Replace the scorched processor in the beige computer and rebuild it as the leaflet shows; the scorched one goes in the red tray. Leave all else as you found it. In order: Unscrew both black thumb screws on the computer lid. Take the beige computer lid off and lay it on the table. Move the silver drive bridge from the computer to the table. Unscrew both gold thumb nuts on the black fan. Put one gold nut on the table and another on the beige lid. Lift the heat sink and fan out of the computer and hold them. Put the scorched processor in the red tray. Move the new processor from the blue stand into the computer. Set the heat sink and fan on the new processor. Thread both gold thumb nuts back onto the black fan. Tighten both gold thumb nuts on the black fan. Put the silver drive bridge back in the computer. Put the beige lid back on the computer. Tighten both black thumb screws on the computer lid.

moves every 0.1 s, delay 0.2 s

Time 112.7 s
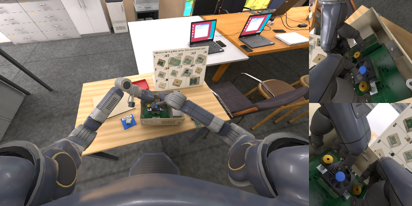C557 R514646336500600500473500596019t515523624i515571625m506543574r490540566l479539560e590614276 L491646335500600500402500482019t515477624i515430625m507456574r490460566l479461560e421617274 E498557

R500500498t500504500i500496500 L500500498t500496500i500504500
R500501498t500511500i501488500 Lt500491500i501509500
Rt500507499i500493499l500500499 Lt500493499i501507499m500500499l500500499
Rt500502500i500497500l501500500 Lt500498500i500503500m499500500l501500500
Rt500500499i500497499 Li500501500
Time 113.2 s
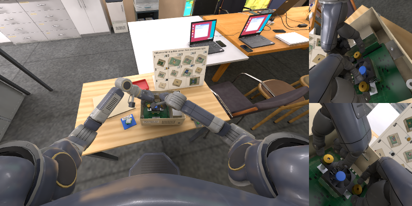C557 R514646336500600500473500596008t515530624i516563626m506543574r490540566l479539559e590614275 L491646335500600500402500482009t515471624i516436625m507456574r490460566l479461560e421617274 E498557

Rt501511497i502487496m500500498r500500499l500500499 Lt501490497i501511497m500500499r500500499l500500499
Rt502521493i503477492m500500497r500500497l500500497 Lt502480494i503520493m500500497r500500497l500500497
R500499499500498500500t502525491i504474489m500500497 L500500499500498500500t502475490i504525489
R500499498500489500500m500500497r500500497l501501497 L500499499500489500500t502476491m500500497r500500497l501500497
R500499498500477500500m500500497r500500497l501501498 L500499498500478500500i503524490m500500497r500500497l501499497
R499499498500466500500t504524491m500500497l501501498e525475508 L500499498500467500500t504477491m500500497
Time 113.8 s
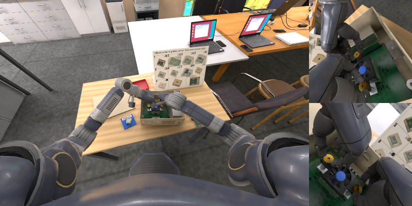C557 R515647336500600500470500595005t515532624i518561625m506543571r490540563l479539557e592613275 L491647335500600500402500478005t515468623i518439625m506456571r490460563l479461557e422618272 E498557

R500500498500459500500t507524491i499476489m500500497r500500497l500500498 L500499498500459500500t507477491m500500497r500500497l500500498
R500500498500456500500t509524491m500500497l500500498 L501499498500456500500t511477492m500500497r500499497l500500498
R501500498499457500500m500500497r500501497l500500498 L501498498500456500500t514478492i494521490m500500497l500500498
R501500499499460501500 L501498498500460501500t516478491i494521489m500500497r500499498l500499498
R500499499500465501500m500501497l500501498 L501499499501465501500t517478491m500500497r500499498
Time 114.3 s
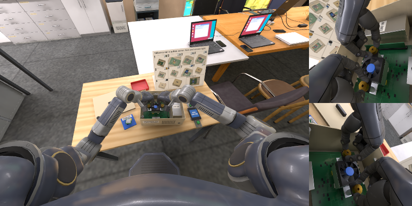C557 R514647335501600500415501553005t513533624i519561625m506543566r490540559l479540553e603597283 L491647335501600499439500421000t507465622i526443624m506456566r490460559l479460553e430627259 E498557

R500499498500479500500r499501498 L499499500501479501500t514477491i502523490m500499498l500499499
R500499498500493500500 L500499498500493500500t506476490i504522491r499499499l500499499
L501499498t501476491m500499499r499498499
Rt504524490r500502499l500501499 Lt498477491
Rt503518494i501481493r500501499l500501500 Lt499483494i503517493
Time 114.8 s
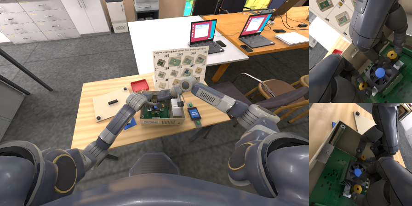C557 R514647336500600500401500515006t516532624i518561625m506544563r490542556l478541551e602594287 L491647335500600500477500403005t523467623i516439625m506455563r490459556l478459551e435628258 E498557

R500500498t501506498i500493498r500501500l500500501 Lt500494498i501506498r500501500
Rt500499500i500501500r500499501l500499501 L501500498t501501500i500499500m500500501
Rt500498500i501502500 Lt501502500i500498500
R501500498t500497500i501503500r500499500 L501499498t501503500i500498500
R505499498t501496500i501503500 Lt501504500i500497500
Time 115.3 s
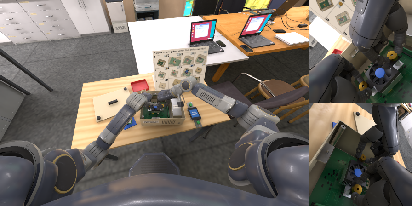C557 R514647336500600500401500515009t516531624i517563626m506544563r490542557l478541552e601594287 L491647335500600500477500403008t522469624i515436625m506455563r490458556l478459551e435628258 E498557

R510498496t500495500i499505499m500499505r500499504l501500502 Lt497505501i500495500m500501505r500501502l500501504
R510498490t499496500i498504499m500500506r500499504l501497503 L498499494t495505501m500500504r500501506l500501503
R509499485m500501507l501499505 L496498489t494503500m500501507l501502506
R512499488i498496499m500500506r500500505 L491499489t496502500m500499504l501500503
R515499495i498495499m500499505l501500503 L486499490t497501500i500503500m500500505r500500502l500500503e500504484
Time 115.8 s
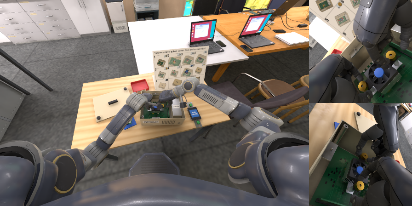C557 R518646333500600500401500515019t516526624i516574626m506544568r490541560l479539554e605595282 L491646333500600500477500403016t519474624i515430625m506456567r490460560l478460554e435629256 E498557

R512500504i498496500r500500504l500500502 L488500488i500507499m500501504r500500502l500500502
R507500512m500500502l500500502 L494500486i501509499m500500502r500500502
R501499517r500500502l500500502e495494513 L504500486i501510499m500500502r500500502
R494499517500500500500 L512501490m500500501r500500502l501500501
R488500512 L517501496r500500502
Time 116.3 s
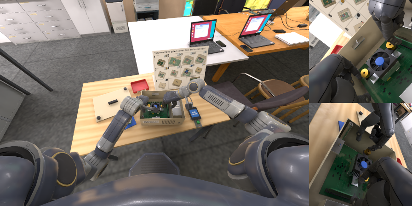C557 R523646334500600500401500515015t515525624i515566625m506543574r490540565l478539558e606594282 L486646328500600500477500403018t516476624i514430625m506456573r490460564l478460558e438631247 E498557

R484500504i499505501 L516500503
R486500494 L511499509i500499500
R490500485i499506501 L504499512i500497500
R497499479 L495499510i500496500
R505499479 L488499507i499494501
